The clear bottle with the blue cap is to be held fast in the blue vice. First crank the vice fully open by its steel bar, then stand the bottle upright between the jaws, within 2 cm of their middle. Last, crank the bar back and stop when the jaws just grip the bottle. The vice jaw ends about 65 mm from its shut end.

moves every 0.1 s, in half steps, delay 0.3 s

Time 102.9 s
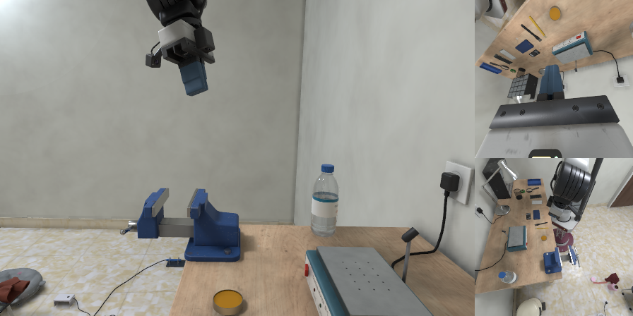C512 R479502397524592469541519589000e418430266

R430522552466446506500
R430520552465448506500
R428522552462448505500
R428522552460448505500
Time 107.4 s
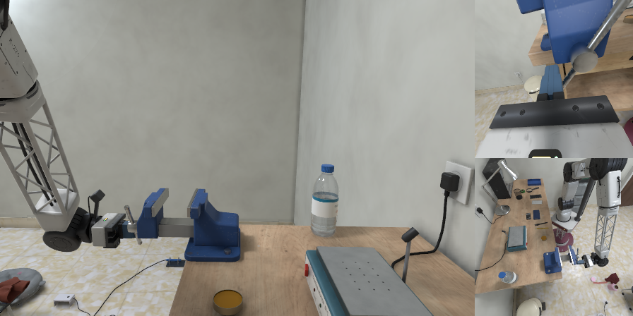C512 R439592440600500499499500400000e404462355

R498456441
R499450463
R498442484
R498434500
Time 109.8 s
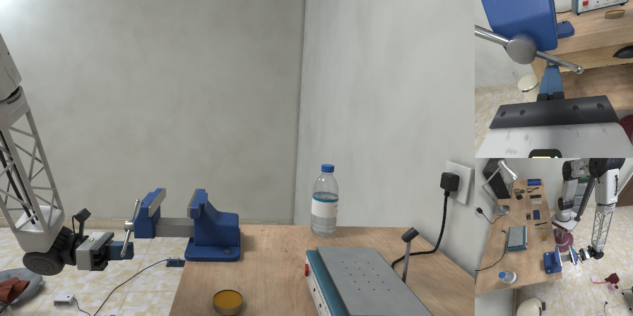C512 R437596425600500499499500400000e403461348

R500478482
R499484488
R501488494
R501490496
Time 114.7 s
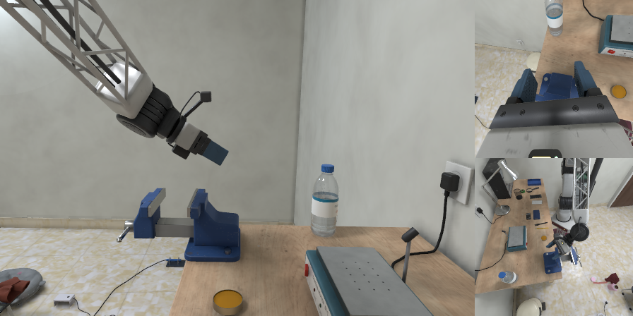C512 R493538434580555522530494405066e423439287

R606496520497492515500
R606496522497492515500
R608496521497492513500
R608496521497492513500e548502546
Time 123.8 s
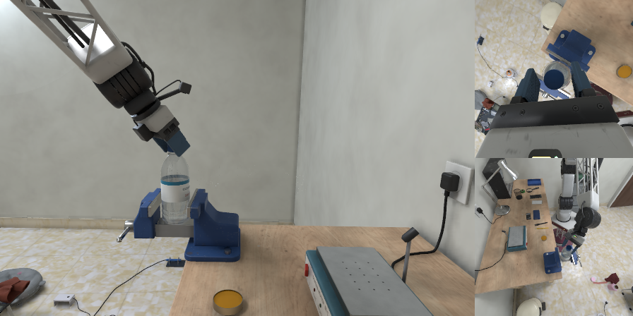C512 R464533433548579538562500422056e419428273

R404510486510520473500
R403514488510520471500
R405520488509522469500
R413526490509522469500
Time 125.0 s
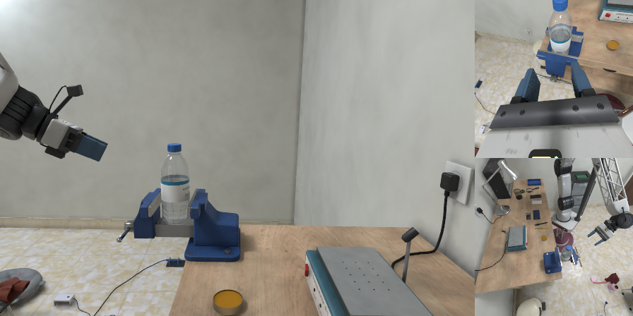C512 R424535425584547527535492407056e416437278

R480564494510520471500e477544567
R495574495509522469460e476558570
R509586494511522469467e476566574
R517594494511522469500e477562584
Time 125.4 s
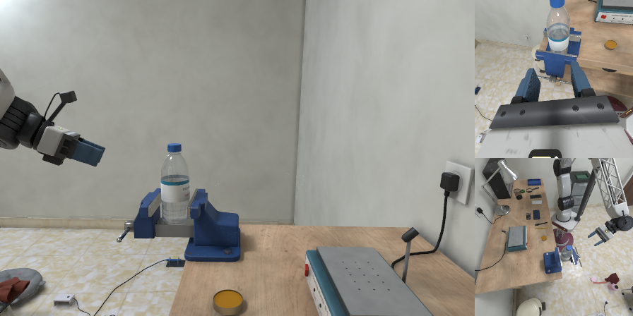C512 R422539424589540523529492405047e415442282

R524594496510522471500e476556590
R526590496510520473500
R524570496507516478500
R520548497505510485500
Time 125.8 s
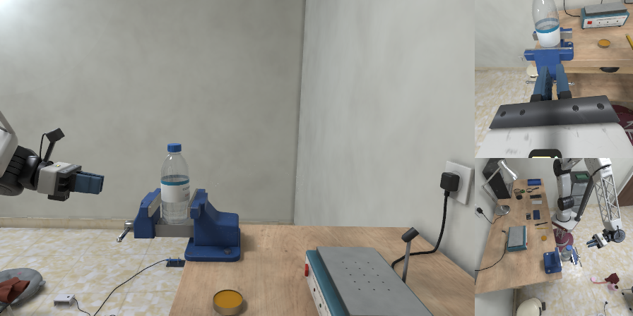C512 R423556423598517510511495401005e410454298

R512522499
R504508499501502498500
R500500500
hold
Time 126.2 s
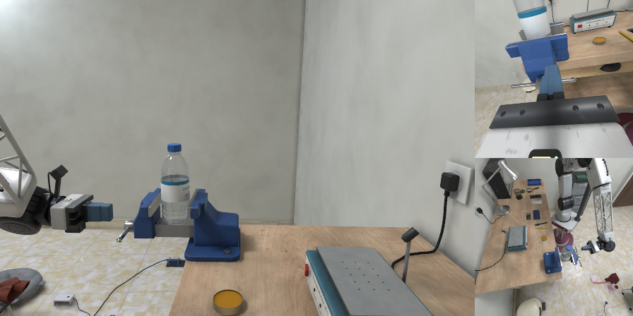C512 R428571423600501499499500400000e407463313

hold
R520502497
R538504495
R542512488
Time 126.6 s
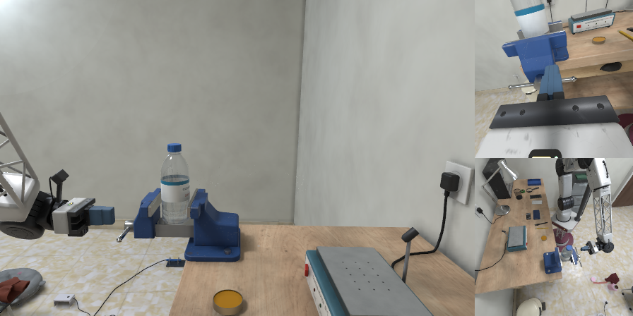C512 R428572422600500498498500400000e407464314

R533518484
R520530481
R506540482e499518506
R500558492e495528522
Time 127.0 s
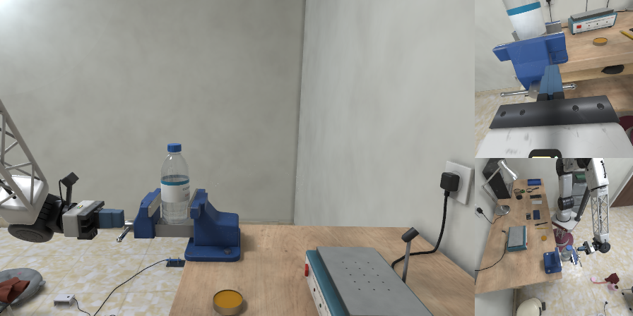C512 R435574421600500498498500400000e409464313

R501572506e492536543
R503580536e489546573
R503576571e487554592
R503556588
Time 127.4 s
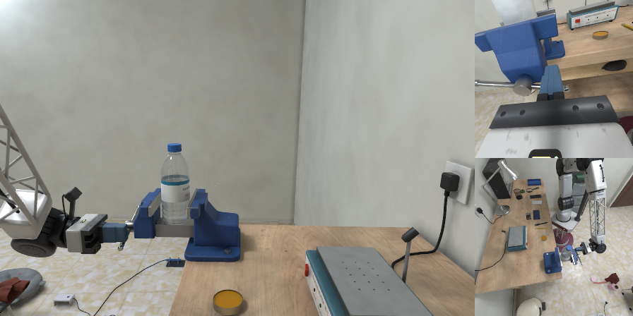C512 R437583419600500499499501400000e409467315

R501528590
R502494586
R503470580
R501454555
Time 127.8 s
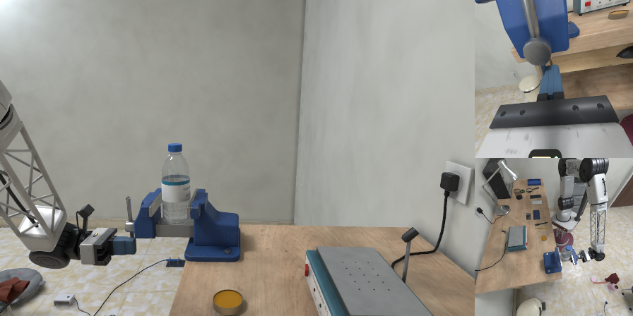C512 R438595432600499498498501400000e407477331

R500448535
R501442514
R501430498e507468459
R499422463e510458430
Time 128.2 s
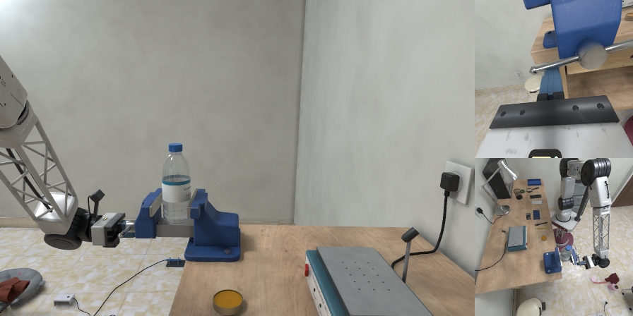C512 R438590446600500498498500400000e406478339

R499422428e512448405
R499444410
R501470409
R502508415
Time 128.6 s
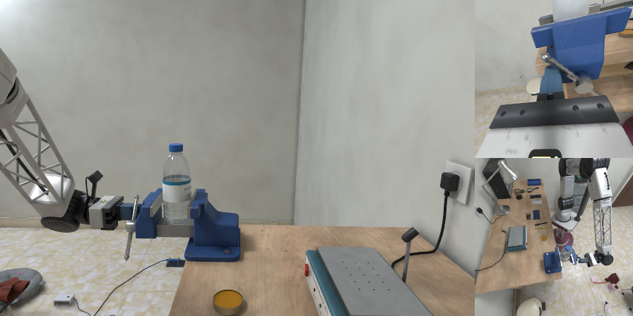C512 R438576441600501498498500400000e408471331

R501530419
R499546445
R500552465
R501560485e495528524
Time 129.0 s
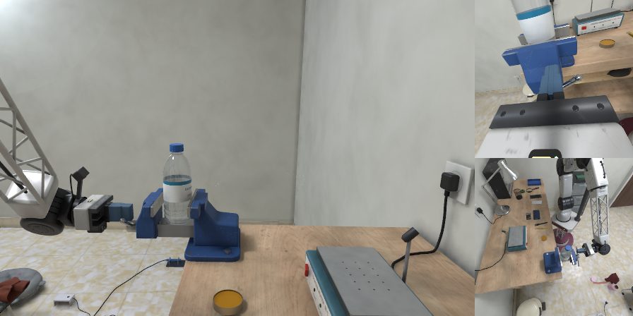C512 R438572424600500499499501400000e410464314

R501572504e493538541
R503576536
R502576569
R504556587
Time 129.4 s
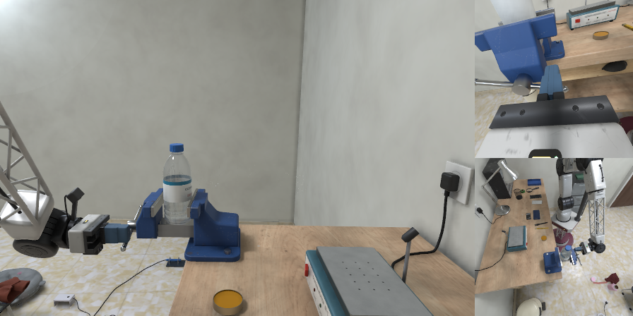C512 R438583418600500499499501400000e409467314

R503532592
R504496587
R503474582
R501456557e502496510
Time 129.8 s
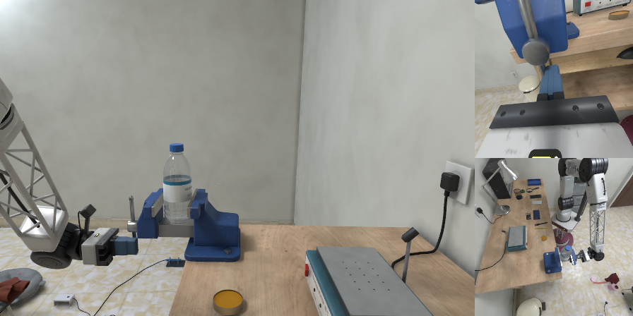C512 R439595432600499498498501400000e407476331

R501450537
R502442516
R502432500
R500424467
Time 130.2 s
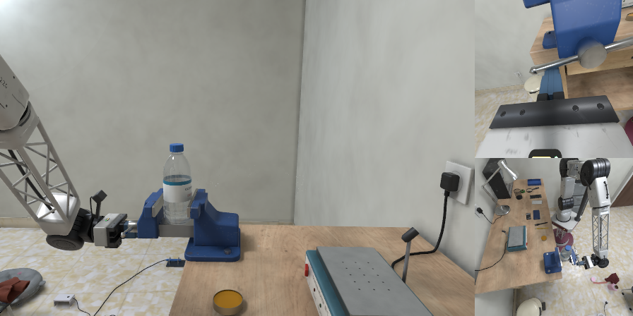C512 R439590445600500498498500400000e407478339

R500422430
R501440409e513454400
R500466407e511468409
R500506416e508486438
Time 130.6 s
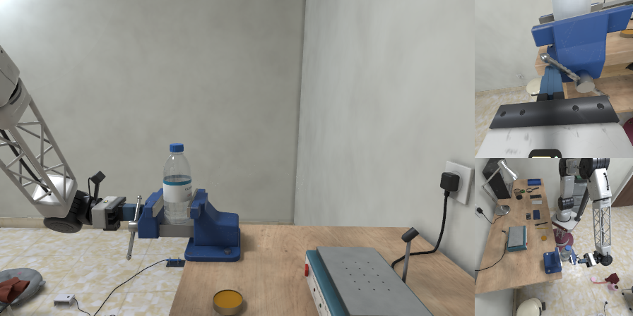C512 R440577442600500499499500400000e408472332

R499528420e504496458
R501540444
R500538467
R501522487
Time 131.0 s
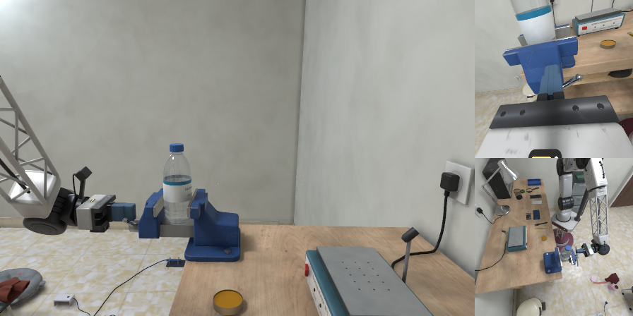C512 R440572424600500499499501400000e410465314

hold
hold
R500502500
hold
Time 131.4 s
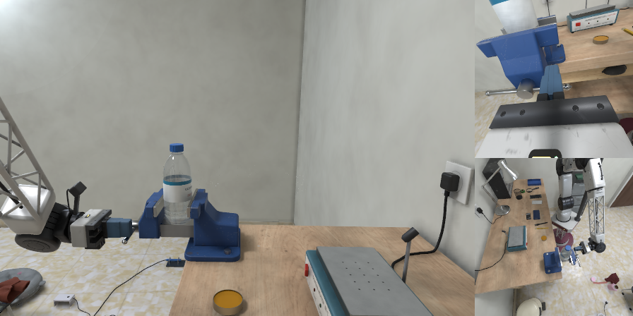C512 R440578418600500499499500400000e410466312

R500504498
R501514496
R501522496
R501528496
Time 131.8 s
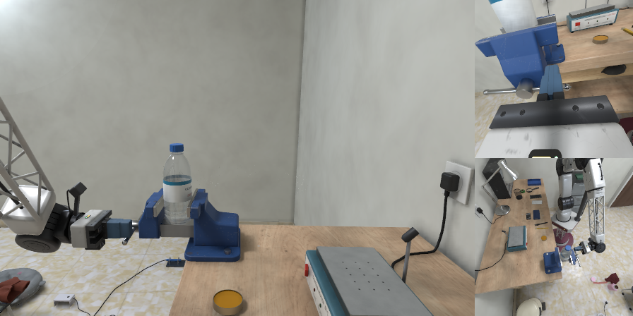C512 R440578418600500498498500400000e410466312

R500528498
R500530502
R501530506
R500530508
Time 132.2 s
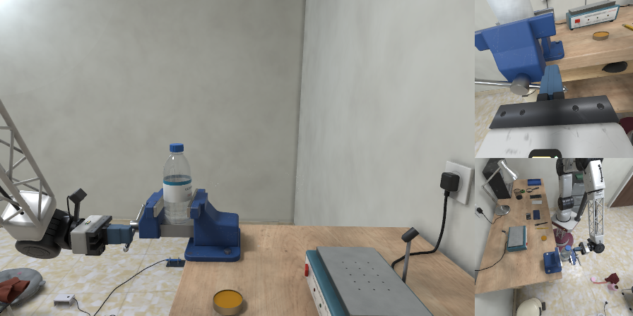C512 R440582418600500498498501400000e410467314

R501528512
R502526516
R500526518
R501522522e497520523
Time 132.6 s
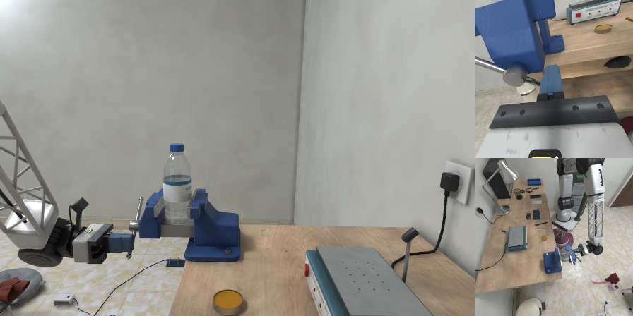C512 R440588419600500498498501400000e409470318

R501518520
R501510512
hold
hold
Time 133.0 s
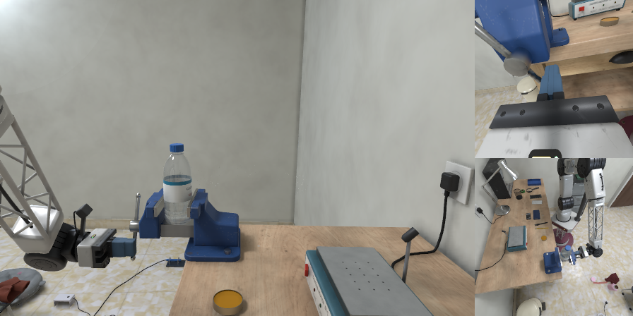C512 R440593423600500498498500400000e409473323

R499496496
R496492491
R475492492
R451490493
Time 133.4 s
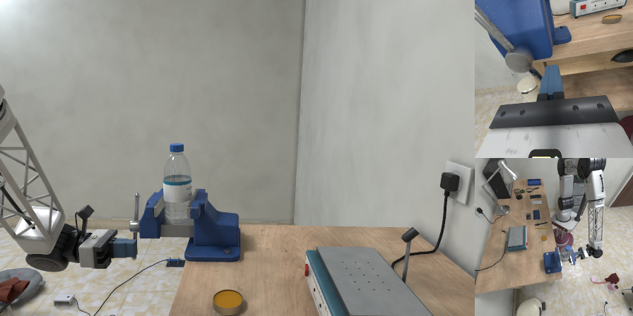C512 R440594424600500498498500400000e408474325

R431468496
R423444498500500500540
R426426501500500500540e485474464
R436424501500500500540e491474463
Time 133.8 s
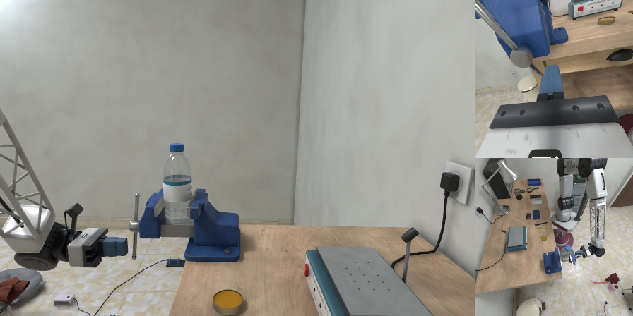C512 R433591422600500499499500400000e407473323

R453436501500500500540e495478472
R467456502500500500540
R484478500500502500540
R494492499500500500540
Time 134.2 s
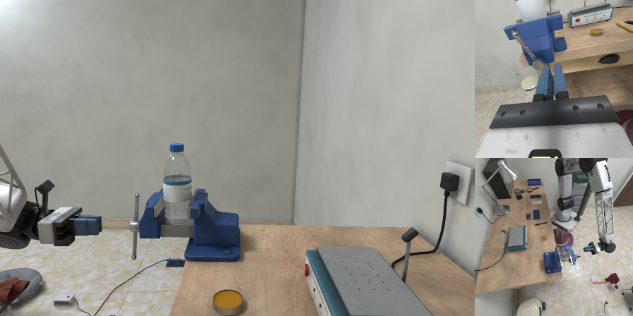C512 R419576422600500499499500400013e404468317

R500500500500500498540
R502500500500500498530
hold
R500500500
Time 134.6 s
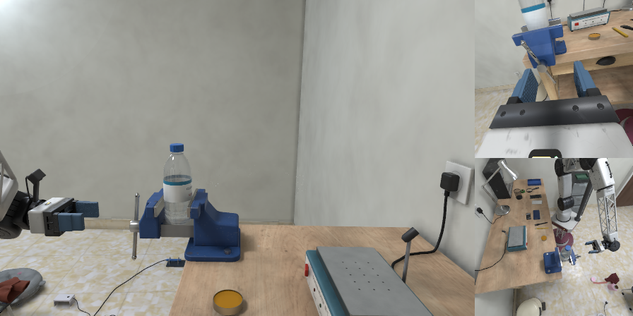C512 R415572422600500499499500400071e403466314

hold
hold
hold
hold
